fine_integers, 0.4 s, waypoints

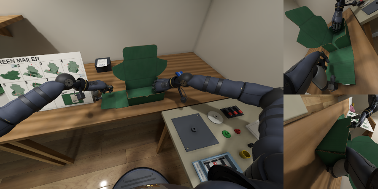R 603 -226 20, 65 -9 -75, 4 100 -8, 7, tips 17 35 124, 21 56 124, 4 58 124, -12 59 121, -27 60 109. L 580 120 47, 8 -13 -99, -46 88 -15, 29, tips 18 -17 107, 16 -79 109, 6 -44 75, -10 -40 66, -22 -39 59. Base. Head -11 47. Camera 126 -16 516, 67 -13 -73, -19 -98 0
60274,-22642,1999,157,24256,-1172,685,1662,3534,12374,2101,5647,12387,401,5792,12425,-1248,5930,12129,-2721,5990,10874,58025,12027,4715,-7384,29935,-2248,2925,1753,-1723,10650,1604,-7915,10852,580,-4379,7454,-987,-4025,6611,-2169,-3914,5934,0,0,0,-1922,8261

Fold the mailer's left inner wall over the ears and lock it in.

60334,-22858,662,128,24070,-1414,7,1659,4480,12093,2134,5497,12361,402,5773,12417,-1246,6104,12168,-2730,5994,10872,58208,13745,759,-7390,29433,-4116,3198,1613,-1430,10810,1600,-7926,10855,578,-4378,7444,-989,-4032,6571,-2152,-3914,5936,2,0,-6,-1922,8255
